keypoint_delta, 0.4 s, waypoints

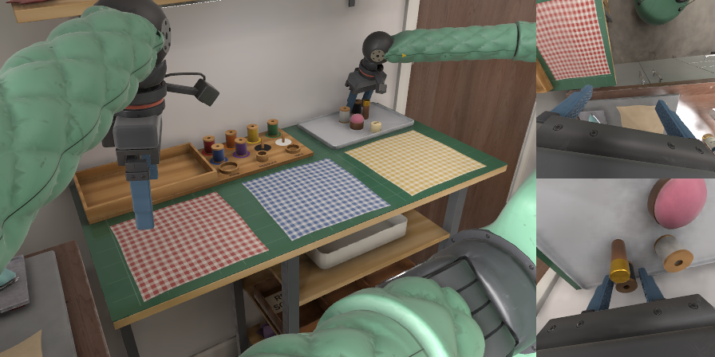R 257 542 1317, -18 93 31, -88 -1 -47, 45. L -173 321 500, -8 100 -1, 17 0 -99, 110. Base. Camera 574, -2 52 85, 100 4 0

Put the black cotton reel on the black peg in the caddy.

R499500499494499497509500505 L500500500500500501500500501 B500500500
